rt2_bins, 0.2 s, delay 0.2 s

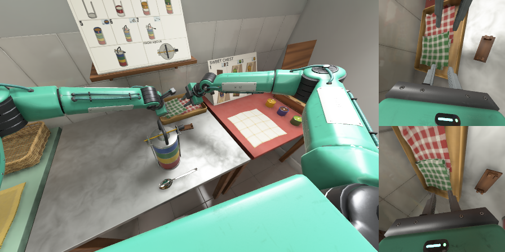R 723 -183 128, 48 44 -76, -81 -11 -58, 31. L 705 -67 124, 57 -32 -76, -82 -10 -57, 31. Base. Camera 132 -26 574, 65 -21 -73, -30 -95 0

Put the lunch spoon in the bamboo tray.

0 99 125 127 131 142 129 183 115 151 134 133 139 130 184 128 128 128
